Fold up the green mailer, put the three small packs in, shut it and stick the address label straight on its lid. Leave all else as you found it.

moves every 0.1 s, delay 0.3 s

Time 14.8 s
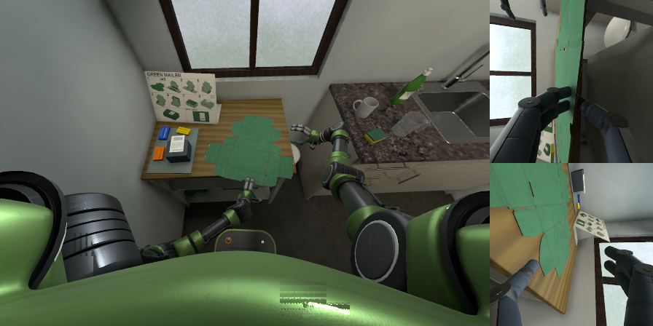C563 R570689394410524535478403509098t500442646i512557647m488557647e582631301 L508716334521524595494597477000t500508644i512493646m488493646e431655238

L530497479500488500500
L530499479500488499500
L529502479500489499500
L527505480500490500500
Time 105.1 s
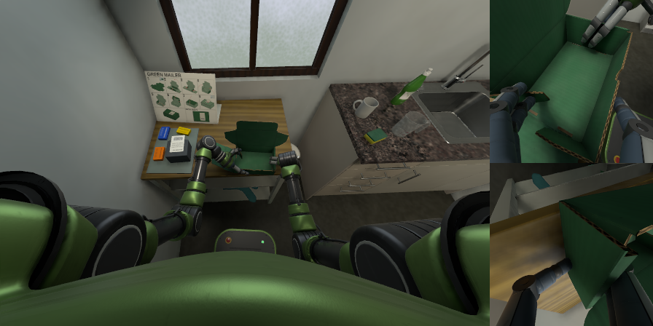C563 R543710362464580547409458501003t500494641i512513644m488515647e555656249 L496702356565571528532508406122t500572646i512427645m488437649e447653271

Li500505502m500495499
Lm500494499
Li500506502m500494498
R501499499 Li500506502m500494498
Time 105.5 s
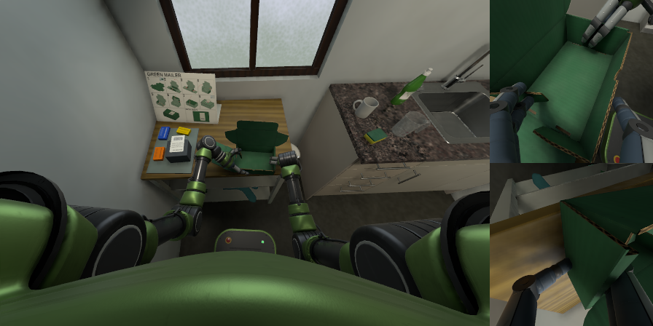C563 R543710362464580547409458501003t500494641i512513644m488514647e555656249 L496702356565571528532508406124t500572646i512426645m488435648e447653271

Ri500483492m500468482 Li500504501
Li500501500
Li500498499m500501500
Rt500518491m500469481
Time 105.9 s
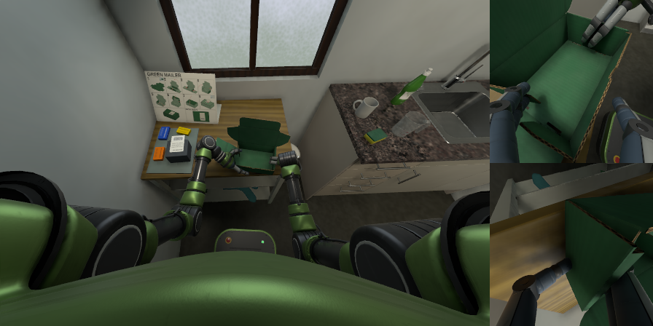C563 R543710362464580547409458501003t500494641i512514644m488514647e555656249 L496702356565571528532508406124t500572646i512432647m488428646e447653271

Lm500502501
Li500498500m500503501
R500499499
R499499499500500497500t500514494i500486493m500474486 Li500497499
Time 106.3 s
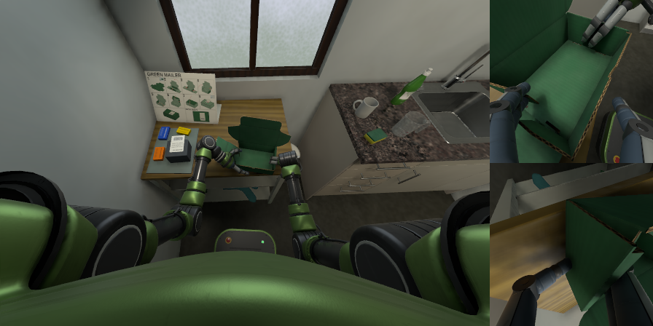C563 R543710362464580547409458501003t500494641i512514644m488513647e555656249 L496702356565571528532508406125t500572646i512431647m488428646e447653271

R499499499500500490500t500510497i500489495m500477488 Lm500503501
R498499499500500483500t500508498i500491496m500478489 L498499499i500497499m500503501
R497499499500500478500t500507498i500492496m500477487 L495499498
R497499499500500480500t500506499i500493497m500478488 L492499498m500503501
R498500499500500486500i500494497m500479489 L490499497m500503501
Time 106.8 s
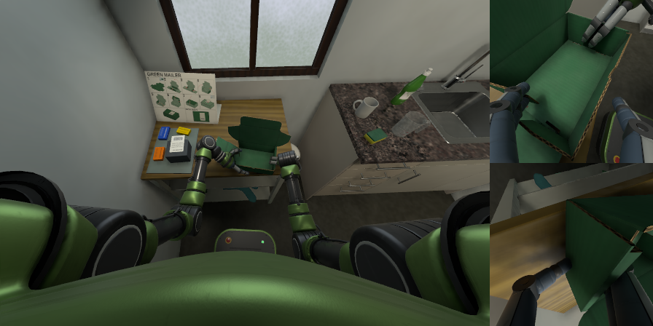C563 R543710362466582547408461501003t500493642i512514644m488513647e554656249 L496702356565571528532508406125t500572646i512430647m488428646e447653271

Rm500480490 L491499497
Rt500507498i500495498m500481491
hold
Rt500506498i500496498m500482491 Lm500502501
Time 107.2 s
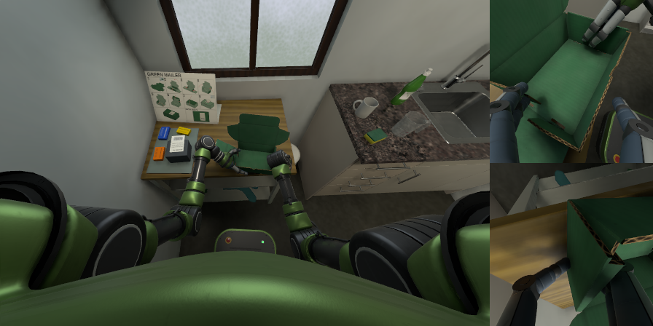C562 R543710362484587547402481501004t500491643i512514644m488512646e553656251 L495702356565571528532507406125t500572646i512429646m488430647e447653271

Li500499500
hold
Li500500499
Li500500499
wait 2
L499499499i500499500m500501500
hold
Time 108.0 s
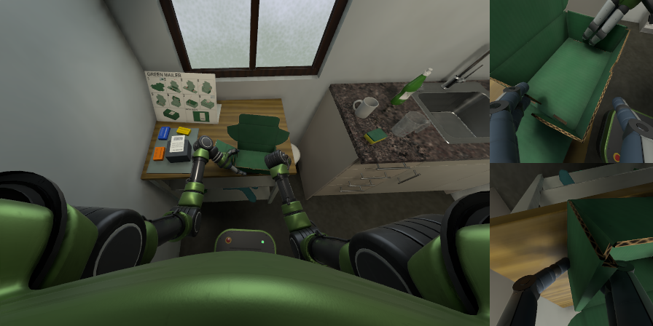C562 R543710362486587547401484501004t500491643i512514644m488512646e553656252 L493701356565571528532508406124t500572646i512430646m488430647e446653271

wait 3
L497498505504502496500
L493496510507505493500i500499500
L493496515507506493500
L495497516m500499500
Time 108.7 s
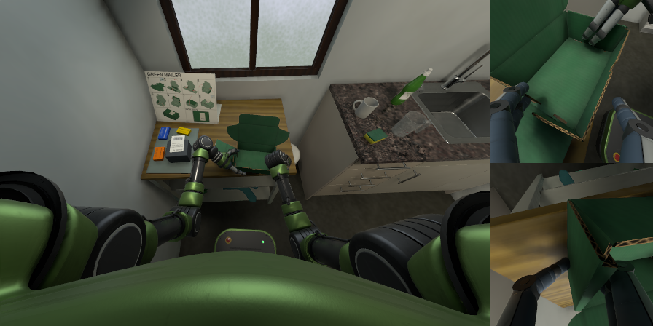C562 R543710362486587547401484501004t500491643i512514644m488512646e553656252 L493701356565570528532508406124t500572646i512430646m488430647e446653271

L499501512500501497500i500501501
L501504507497498498500
L503505502497496499500i500501500
R502501499m500481490 L505504500497495499500
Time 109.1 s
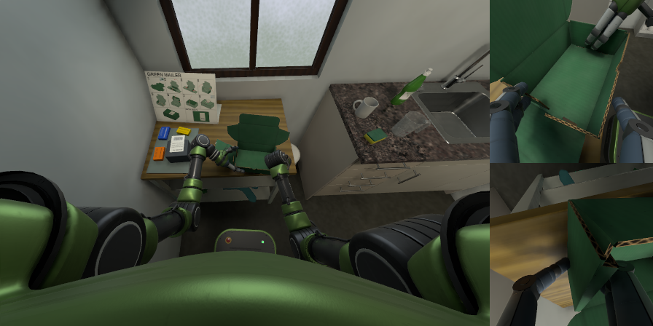C562 R543710362486587547401484501004t500491643i512514644m488512646e553656252 L491700360571564529528512405125t500572646i512429646m488430647e445652274

R509501500500498500500 L512503497498493500500
R518501502500495500500 L520503494498492500500
R526501504500493500500 L527503491498492500500
R529501505500492500500 L529502489498492500500
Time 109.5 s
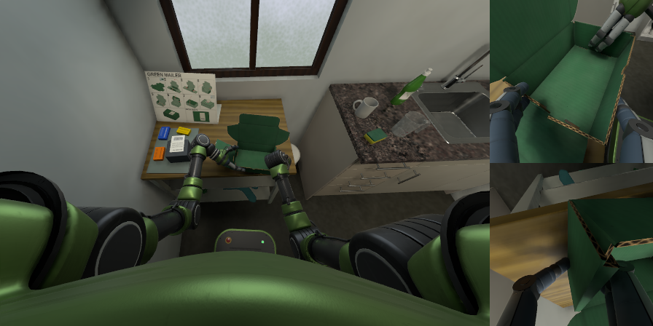C562 R543710362486587547401484501004t500491643i512514644m488512646e553656252 L492701362571564530532509406125t500572646i512430646m488429647e445652276

R523501503 L523502491498494499500m500503500
hold
Lm500503501
Lm500503501
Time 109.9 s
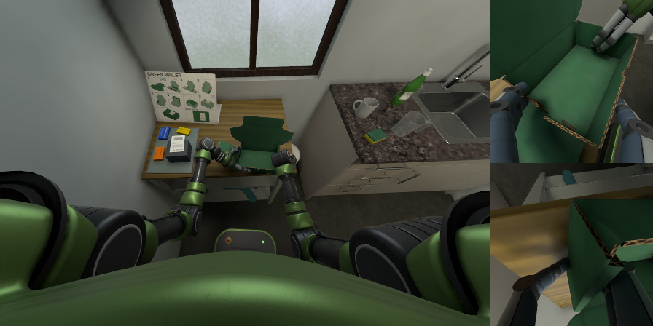C562 R550710363483587546401484494004t500492643i512514644m488512646e554656251 L499701360568564535539509408126t500572646i512429646m488428646e447653272

Li500501501m500504502
hold
Rt500504499i500497499m500485493
Rt500501500i500499500m500495498 Lm500504501
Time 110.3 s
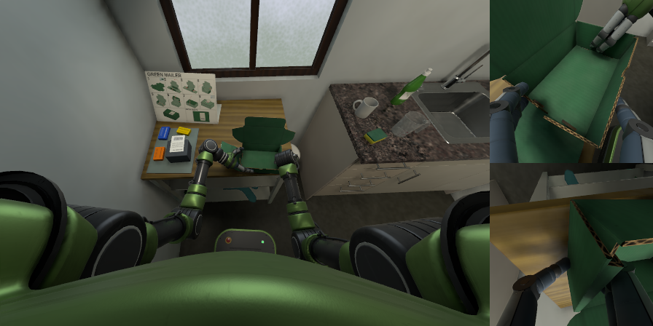C562 R552710364482587546402484493004t500492643i512514644m488512646e554656251 L501701359568564537541509409126t500572646i512429646m488428646e447654269

Rt500499500i500501500m500501500 L501503499m500505502
Rt500498500i500502500m500502500
R500498499501500501500t500496500i500503500m500503500
R497487498504504502500t500495500i500504500m500503499 Li500499499m500504501
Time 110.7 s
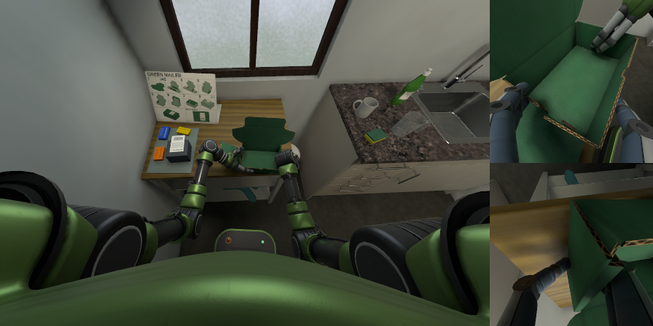C562 R552710364482587546402484493005t500491643i512515644m488513646e554656251 L501701359568563537541509409125t500572646i512430647m488429646e447654269

R494474497507508503500t500484501i500515501m500514499
R491464496510512503500t500479502i500519502m500518500 L500502498498500500500
R490460496510513505500i500514502m500515501 Li500498499
R492462498505510512500t500489501i500506501 Lm500503501
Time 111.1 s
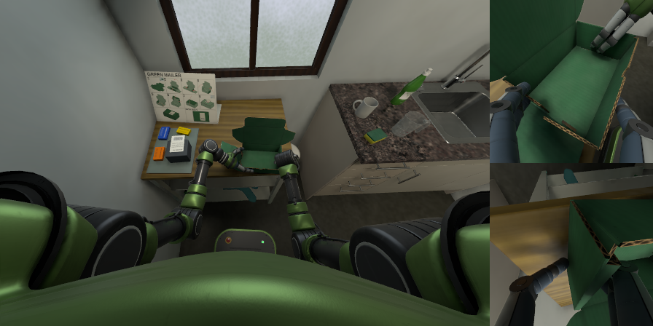C562 R552709363482586547402483494013t500487643i512519644m488516646e554656250 L501701359568563537541509409124t500572646i512431647m488430647e447654269

R496465500498505521500i500499500m500503500 Li500497499
R499469503493499530500i500499500
R500472504489495534500t500499500
R499475505487492536500t500499500
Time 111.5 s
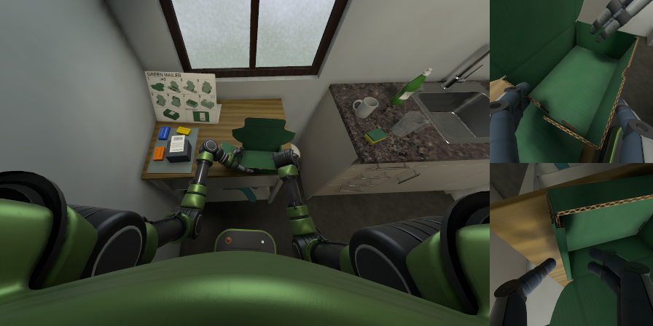C562 R549697363482581557403476504048t500468645i512534647m488532647e555656247 L501702359568564537541509409124t500572646i512431647m488430647e447654270

R497479506485491536500 Li500496499
R494483507482489535500
R492488508481488534500
R492493507483489529500
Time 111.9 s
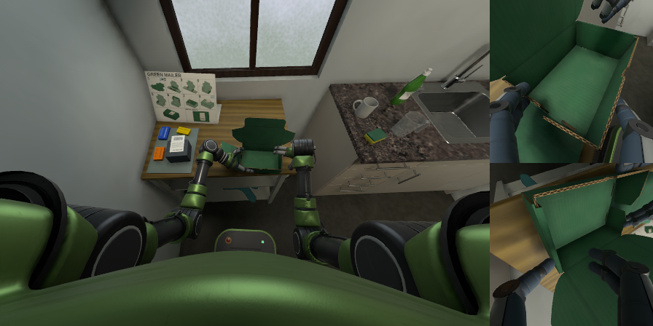C562 R548689364453575546417444506050t500466645i512533646m488533647e555656253 L501702359568564537541509409124t500572646i512431647m488430647e447654269

R494500506486491523500 Li500496499
R496507503
R498513501495497508500 Li500496499
R499515499498499503500
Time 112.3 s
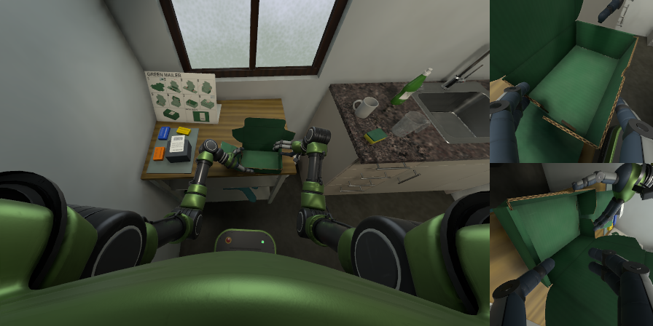C562 R545686366425560526440421510050t500466645i512533646m488533647e560653268 L501702359568564537541509409124t500572646i512430647m488429646e447654269

R499515499 Li500496499
R500515499 Li500496499
R499516499 Lm500505502
R499515500t500493501
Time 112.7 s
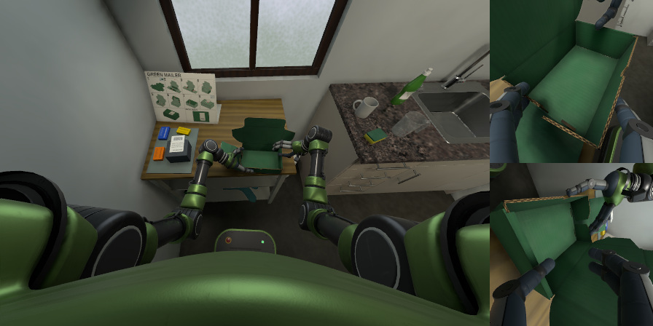C562 R544689366418554520447416513048t500467645i512533646m488533647e562651273 L501702359568564537541509409125t500572646i512430647m488429646e447654269

R498512500t500488502
Rt500484503 Lm500506502
Rt500480504
Rt500477504 Lm500507502
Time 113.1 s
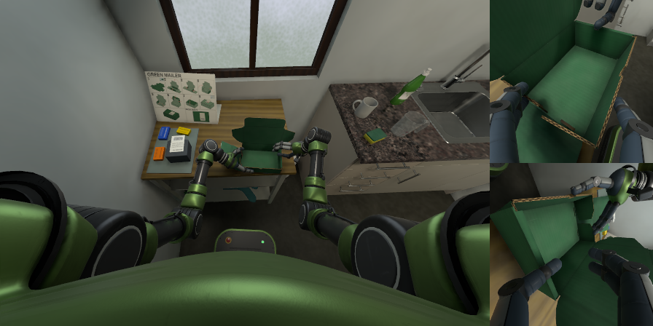C562 R545692367419555520447416513038t500478643i512533646m488533647e562651274 L501702360568564537541509409126t500572646i512429647m488428646e447654270

Rt500475504 L500502500
Rt500473504
R497508500t500471503 Li500497498m500507502
R497502500t500469503
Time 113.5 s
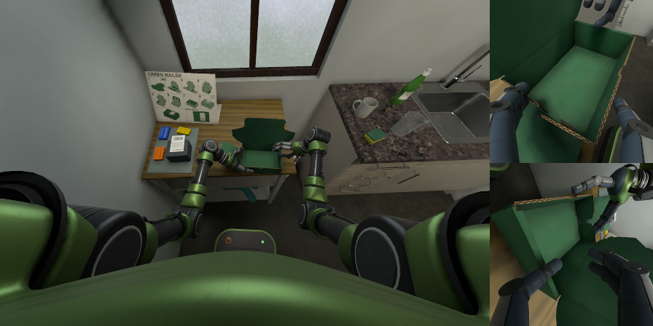C562 R545691367419556520446417513038t500477643i512533646m488533647e562651275 L502702360568564537541509409126t500572646i512429647m488428646e447654271

R497496500t500468502 Li500497498m500507502
R496491499500500500500t500468501 Lm500507502
R493488499499502497500t500471499
R487487497497504489500
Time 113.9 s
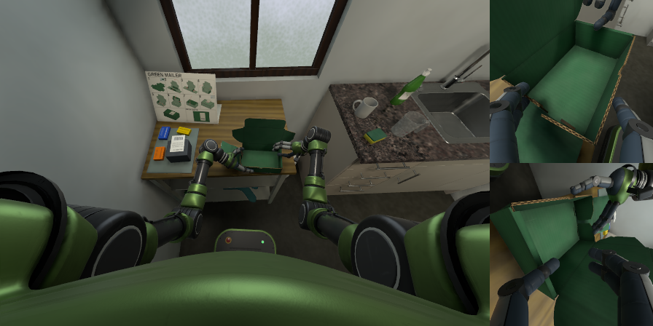C562 R545690367419556520446417513044t500472645i512533646m488533647e562651275 L502702360568564537541509409125t500572646i512430647m488429647e448654271

R481487496495507484500t500483498
R483490495496506485500t500491499 Li500494499
Rt500502500 Li500493499
Rt500518500 Li500493498
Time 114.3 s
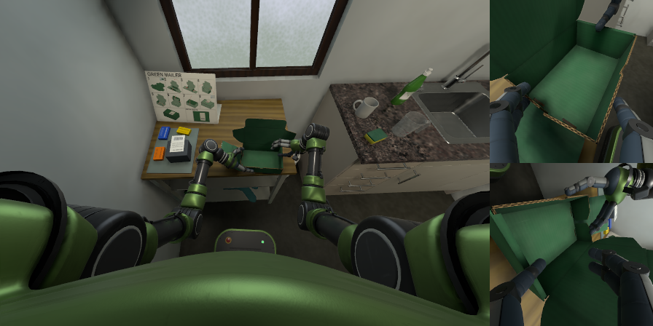C562 R542687366423561521442420516066t500449646i512533646m488533647e561651274 L502702359568564537541509409124t500572646i512432647m488430647e447654269

Rt500521500
R499499500t500517500
Li500493497
R498500500t500504500
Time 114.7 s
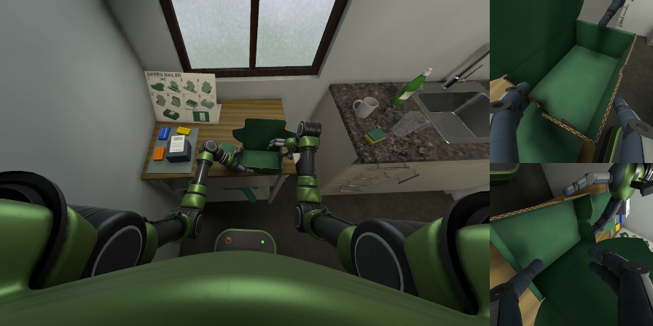C562 R539685366431569522434428521063t500453646i512533646m488533647e558651273 L502702359568564537541509409124t500572646i512431647m488430647e447654269

R489506500500500499500
R480513501499500497500 Li500492497
R472519502499500496500
R470522503499501496500
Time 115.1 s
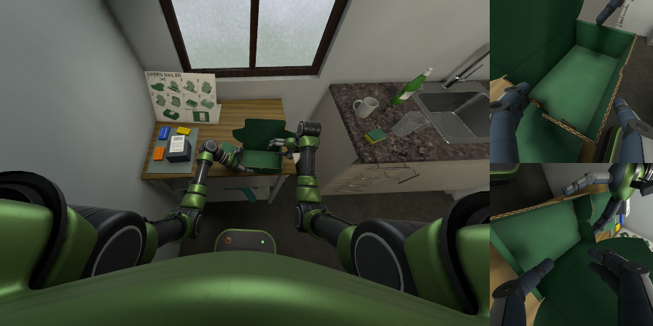C562 R538685366431569522434428521051t500465646i512533646m488533647e558651273 L501702359568564537541509409124t500572646i512431647m488430647e447654269

R473525502499501495500 Li500492497
R478529502498501494500
R484533501498500493500
R489535501497500492500
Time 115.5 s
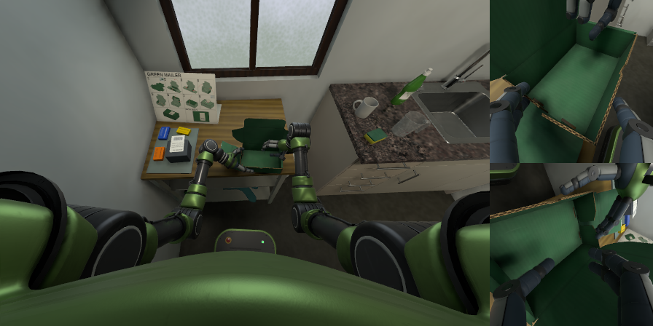C562 R531691367434572521432430522050t500466646i512533646m488533647e556651273 L501702359568564537541509409124t500572646i512430647m488430647e447654269

R493533500 Li500492497
R496529499499500496500 L500500499
R498525499 L499490498i500491497
R499522499 L498479498500500500500
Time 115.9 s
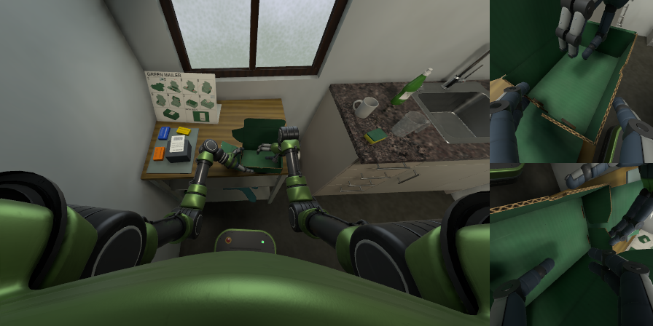C562 R526701367439577520427436524050t500466646i512533646m488533647e553651274 L501702359568564537541509409125t500572646i512430647m488429646e447654269

R500516499 L495472498504502501500
L490472498509506502500i500502501m500499500
Rt500493501 L484477497516511505500i500506502m500496499
Rt500490502 L478483498522515506500i500507502m500495498
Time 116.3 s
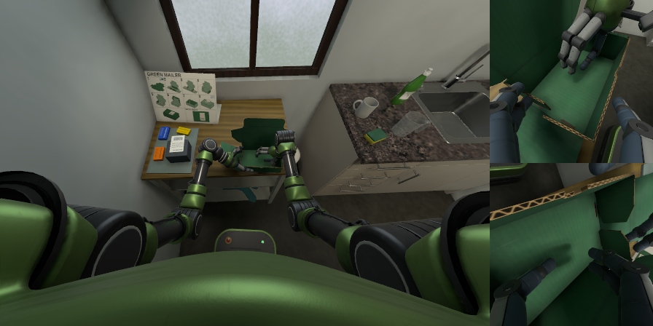C563 R525708367441579519425438524046t500470645i512533646m488533647e552651275 L501698359568564537541509409126t500572646i512423644m488434648e447654269

Rt500488502 L475487497527518508500
Rt500486503 L473488497529519508500
Rt500484503 L473489496529520509500
Rt500483503 L474490496528519509500m500499500
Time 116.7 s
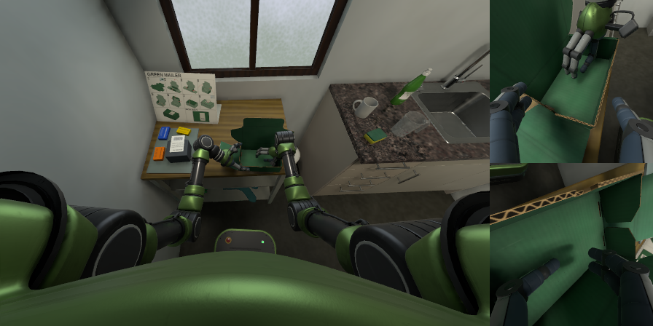C562 R525709368442579519425439524042t500474643i512533646m488533647e552650275 L496691359569561540530526408125t500572646i512428646m488431647e446654267

Rt500482503 L481493497521514507500
Rt500481503
Rt500479503
Rt500478502 L499499500
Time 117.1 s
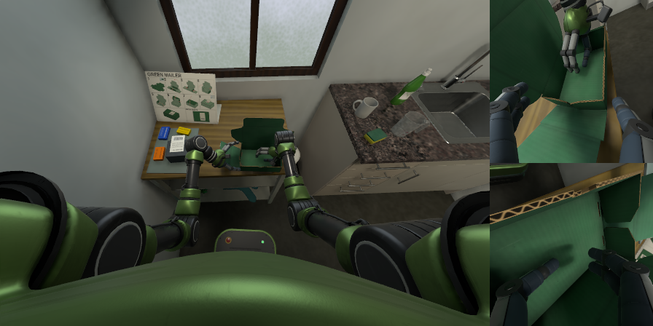C562 R526709368442579520425439524043t500473644i512533646m488533647e552650276 L488688358572554543508555417125t500572646i512429646m488430646e445655263

Rt500477502
Rt500476502
Rt500476502
Rt500475502
Rt500474501
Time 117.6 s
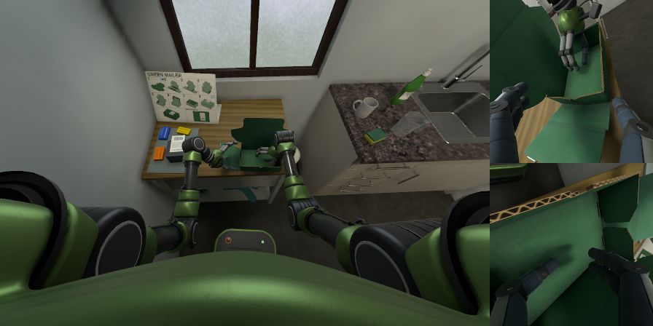C562 R525709368442579520425439524045t500471645i512533646m488533647e553650276 L486687358573553543503561421125t500572646i512429646m488429646e445655262

Rt500473501 L501500501
Rt500472501
Rt500472501
Rt500471501
hold
Rt500470500
Rt500469500
L496498502505503501500t500493499i500510500m500509500
Rt500469500 L487496506513509504500t500489499i500513500m500512500
L478494510521514506500t500489499i500513500m500512500
Rt500468499 L472492513526517508500t500488500i500512500m500511500
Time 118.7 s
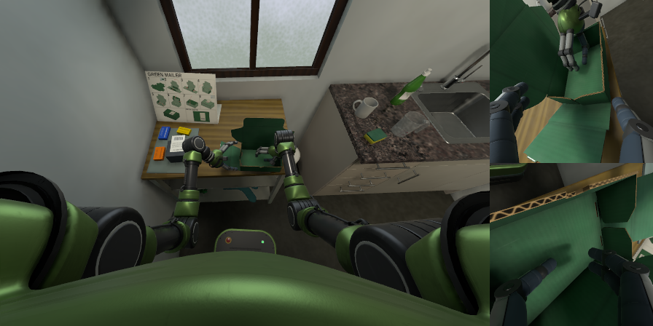C562 R525708369442579520425439524047t500469645i512533646m488533647e553650276 L487687358573553543503561421125t500572646i512429646m488429646e445655262

L470492514528518509500t500487500i500513500m500512500
Rt500467499 L469492514528519509500t500487500i500513500m500512500
L469492514528519509500t500488500i500513500m500512500
L469492514528519509500t500488500i500513500m500512500
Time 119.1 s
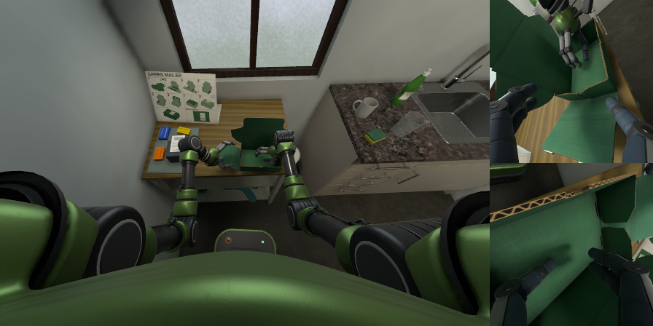C562 R525708369442579520425438524047t500468645i512533646m488533647e553650276 L481686361576548544492574433099t500560645i512443646m488443647e445655263

L470493514529519509500t500488500i500512500m500512500
L470495513529519509500t500488500i500512500m500512500
Rt500467499 L472499512527517507500t500488500i500512500m500512500
L474505510522514505500t500488500i500512500m500512500
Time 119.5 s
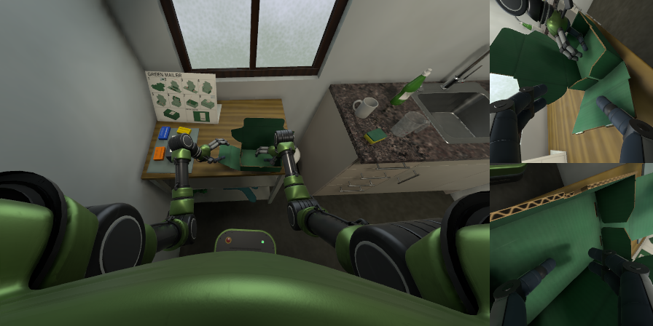C562 R525708369442579520425438524048t500468645i512533646m488533647e553650276 L472683365581542541474588462070t500545645i512459646m488457647e443655264

L477512508515509501500t500488500i500510500m500512500
Rt500467498 L480519506508505497500t500491498i500506499m500507499
Rt500466498 L483526504503502494500t500498500i500502500m500503500
L485529502501500493500t500493498i500505499m500506499
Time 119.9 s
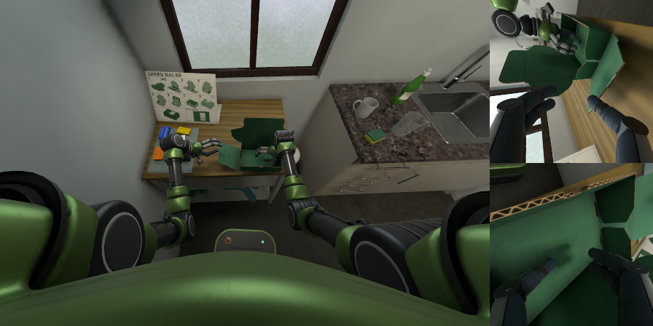C562 R525708369442579520425438524048t500468645i512533646m488533647e553650276 L463682369585537537463593494042t500531645i512472646m488470647e441655266

L488529501499500497500t500484494i500513496m500513496
L491526500495500505500t500498500i500502500m500502500
L495523500494500510500t500504502i500497501m500498501
L499520500494500511500
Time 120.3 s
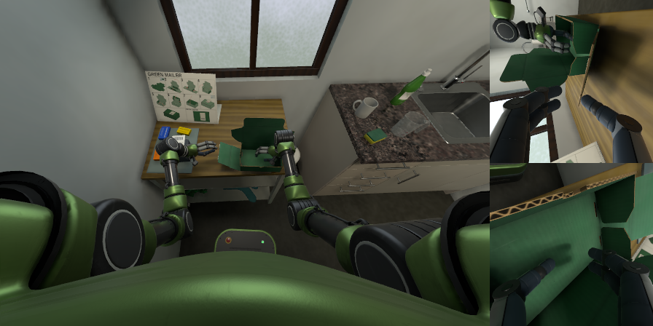C562 R525708369442579520425438524049t500467645i512533646m488533647e553650276 L457689371589530536467594502027t500523645i512478646m488478646e439654268

L504518499t500505502
L508517499499499503500
L511515499501499499500m500499500
L513513500502499498500
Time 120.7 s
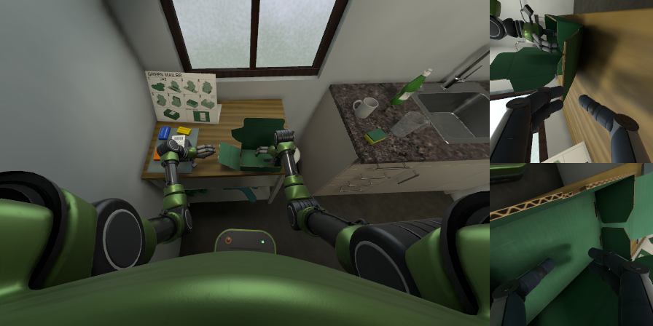C562 R525708369442579520425438524049t500467645i512533646m488533647e553650276 L454697370587537534462592498022t500520645i512480646m488480646e439654270

L516511500503500495500
L518510500504500492500
L519510499505500491500
L519508499504500494500
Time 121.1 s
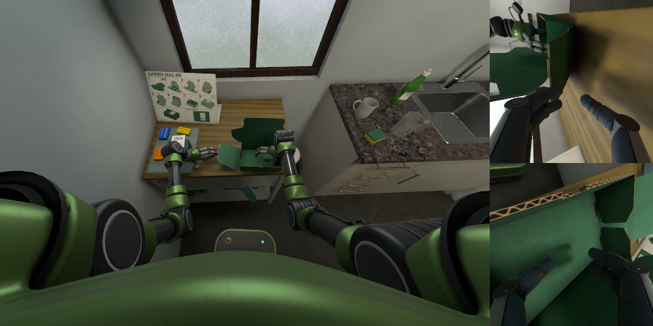C562 R525708369442579520425438524049t500467645i512533646m488533647e553650277 L456702370586538534460592498025t500522645i512479646m488479646e440654269

L517506499502500498500
hold
hold
Rt500468499
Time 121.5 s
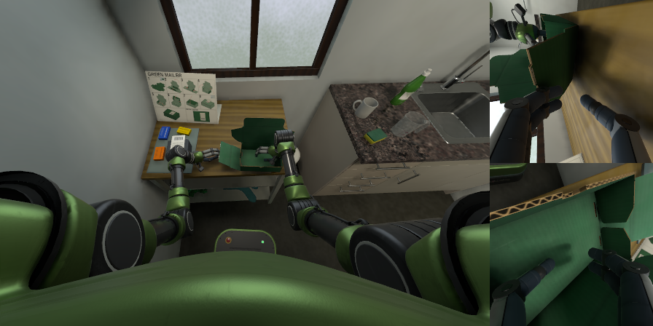C562 R525708369442579520425438524049t500467645i512533646m488533647e553650276 L462704370589529536468595502026t500522645i512479646m488479646e440654268

hold
hold
hold
hold
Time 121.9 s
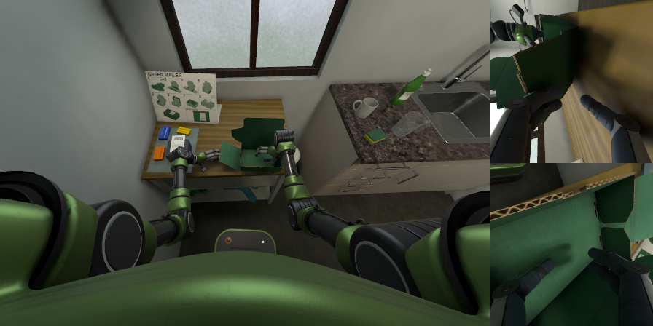C562 R525708369442579520425438524049t500467645i512533646m488533647e553650277 L464705370589529536468595502026t500522645i512479646m488479646e441654268

L502500500
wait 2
R503510497 L510490499500498504500t500509500i500491500m500491500
R503509497 L519481498501496506500t500512500i500488500m500488500
R503508497 L532477497501495504500
R503507497 L542479496501495500500
L548483497502495499500
L549486497502495501500
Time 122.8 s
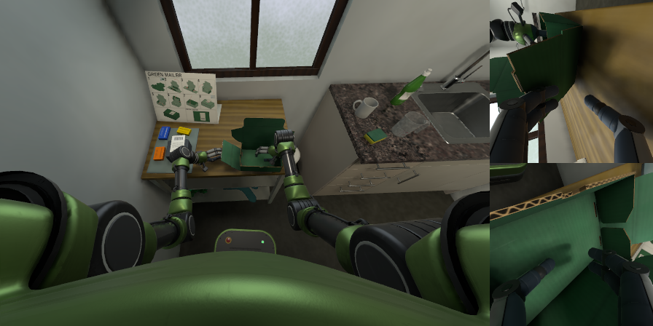C562 R525708369442579520425438524049t500466645i512533646m488533647e553650276 L467702370587532538464593502042t500530646i512471646m488471647e442655266

R502509497 L548489497503495506500i500499501
L546491498503495510500
Rt500473499 L542494498503495515500i500498501
L537496498503495519500
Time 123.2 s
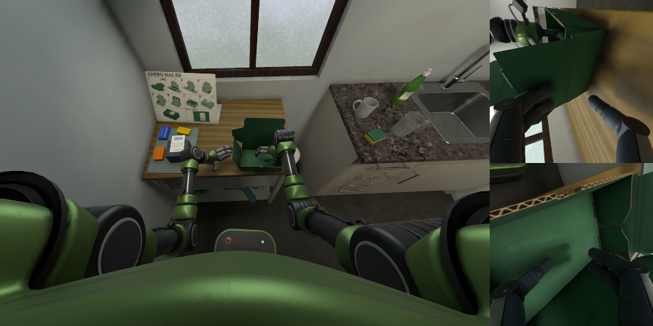C562 R525707369442579520425439524053t500463646i512533646m488533647e553650276 L481697369584532543464593501049t500534645i512468646m488467647e445656259

Rt500474499 L528498499504496522500
Rt500475499 L521500499504497524500
Rt500476499 L515502499504497526500i500497501
Rt500477499 L511503500503497526500
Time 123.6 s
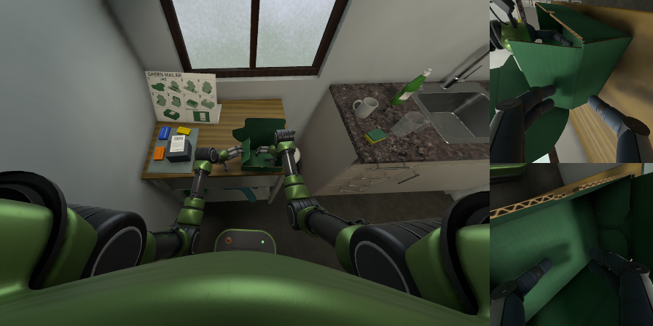C562 R526707369442579520425439524054t500462646i512533646m488533647e553650277 L493695368576544549449586502049t500534645i512469646m488467647e447656256

Rt500478500 L509505500503498526500i500498500
L508506500503498526500
Rt500479500 L508508500502499527500
L508509500502499527500
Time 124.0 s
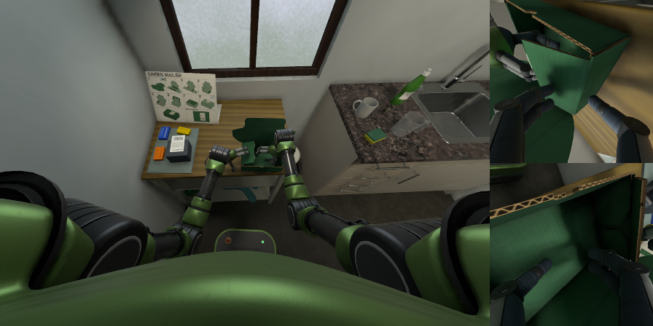C562 R525707369442579520425439524054t500462646i512533646m488533647e553650277 L497696368561560553429570503050t500534645i512466647m488467647e448656256

Rt500480500 L507511501500500526500i500501500
Rt500481500 L506514500499501525500
L505511500498501519500i500502500
Rt500482501 L503507500
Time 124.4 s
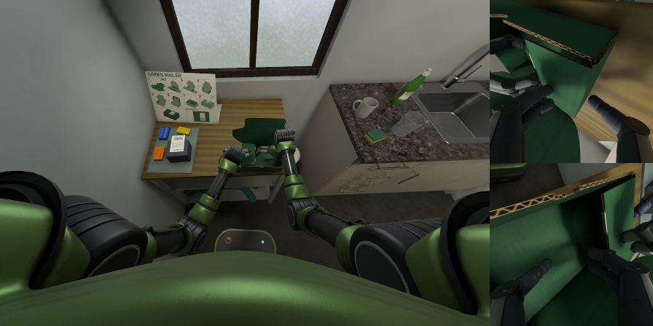C562 R525707369442579520425439524053t500463646i512533646m488533647e552650277 L499699368542572555412548504051t500534645i512465647m488467647e451656260

Li500503500
Rt500482501
Rt500482501 Li500503500
hold
